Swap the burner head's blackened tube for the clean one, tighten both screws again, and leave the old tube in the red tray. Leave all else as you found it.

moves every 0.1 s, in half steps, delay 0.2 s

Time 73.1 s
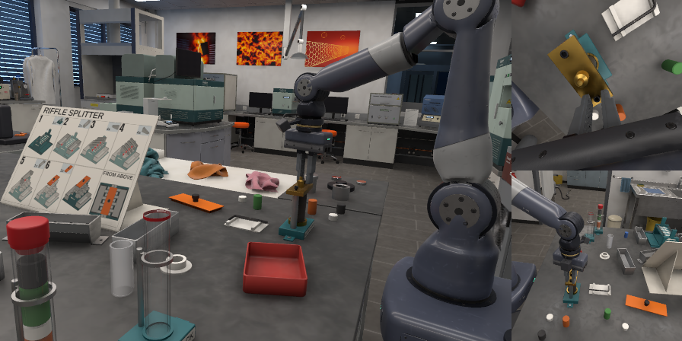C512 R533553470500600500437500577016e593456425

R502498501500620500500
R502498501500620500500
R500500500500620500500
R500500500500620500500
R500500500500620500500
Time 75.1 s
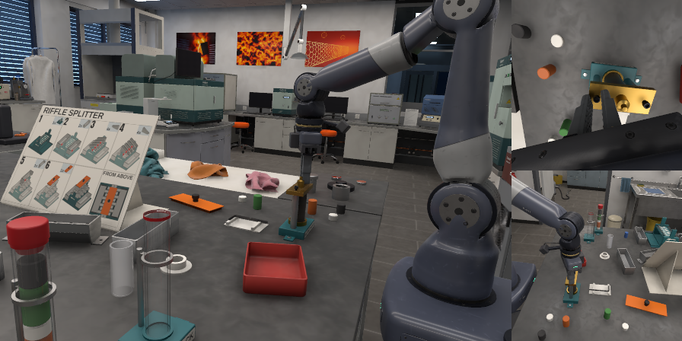C512 R533553470500600500503500400016e593456425

R502500501500380500500
R502500501500380500500
R502500501500378500500
R502500501500378500500
R502500501500382500500
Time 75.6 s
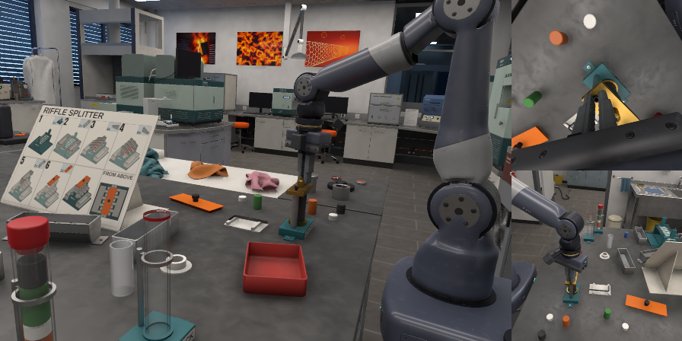C512 R533553470500600500574500433009e593456424

R502500501500380500500
R502500501500380500500
R502500501500378500500
R502500501501378498500
R502500501501380498500
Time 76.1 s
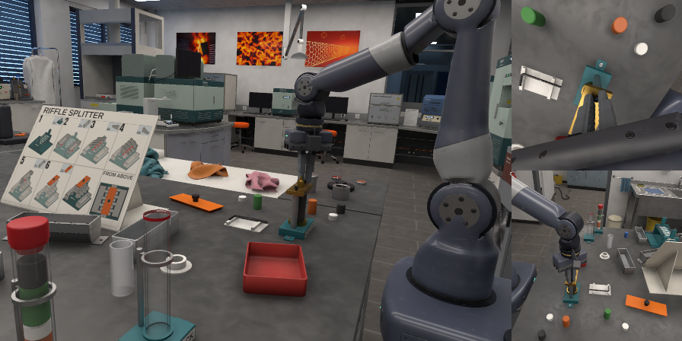C512 R533553470499600500593500537009e593456424

R502500501500380500500
R502500501500378500500
R502500501501378498500
R502500501501380498500
R502500501500380500500
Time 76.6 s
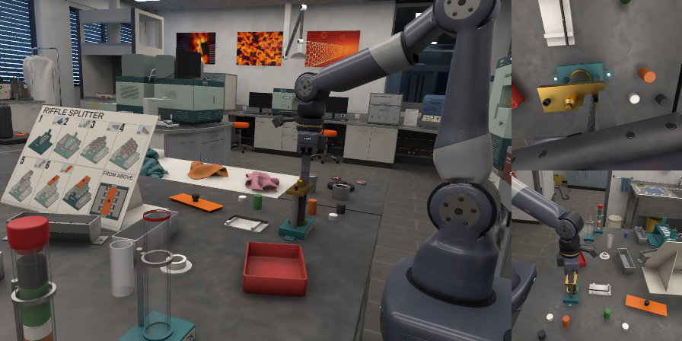C512 R533553470499600500506500600009e593456424

R502500501500382500500
R502500501500382500500
R502500501500380500500
R502500501500380500500
R502500501500378500500
